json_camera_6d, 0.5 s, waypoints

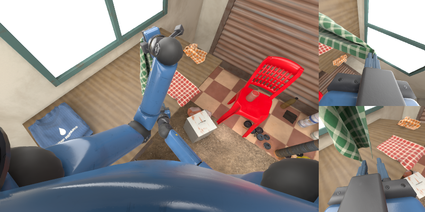R -2 -13 880, -15 -63 76, 99 -14 8, 30. L -51 -269 562, -35 -53 78, -29 -72 -62, 2. Base. Camera 1747, 0 -47 -88
{"right": {"position": [-0.002, -0.013, 0.880], "rotation": [-0.061, -0.766, -0.640, 0.986, -0.145, 0.078], "gripper": 0.030}, "left": {"position": [-0.051, -0.269, 0.562], "rotation": [-0.890, 0.445, -0.097, -0.294, -0.725, -0.623], "gripper": 0.002}, "base": [0.000, 0.000, 0.000]}

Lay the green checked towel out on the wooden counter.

{"right": {"position": [-0.014, -0.063, 0.931], "rotation": [-0.062, -0.767, -0.638, 0.986, -0.144, 0.078], "gripper": 0.030}, "left": {"position": [-0.051, -0.269, 0.562], "rotation": [-0.890, 0.446, -0.097, -0.295, -0.724, -0.624], "gripper": 0.000}, "base": [0.000, 0.000, 0.000]}
